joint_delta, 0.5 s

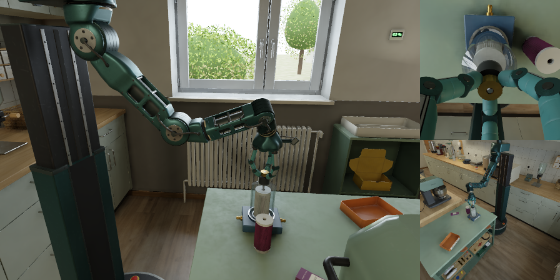R joints -17 36 75 34 -89 124, 558 210 217, 0 -2 -100, -19 -98 1, 23, tips 0 -18 151, 17 10 152, -18 10 152. Torso joints 812. Base. Camera 680 -601 640, -35 87 -35, 93 38 0

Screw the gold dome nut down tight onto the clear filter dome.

R511535436552435369514t500492502i505503500m496503500 B500500500
